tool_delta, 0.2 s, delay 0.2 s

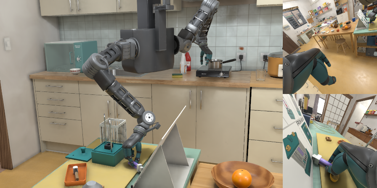R -54 615 1226, 4 95 -31, -76 -17 -62, 0, tips 15 35 124, 16 55 126, 6 44 67, -10 41 59. L 470 313 2247, -15 98 -9, -47 0 88, 23, tips 15 -20 124, 15 -73 125, 7 -43 74, -10 -40 66. Base. Camera 644, -1 23 97, 100 3 0

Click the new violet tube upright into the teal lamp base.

R502504482t501506499i502492497m500501496r500502498 L500500500500500500501t500500500i500500499m500500500r499500500 B500500500
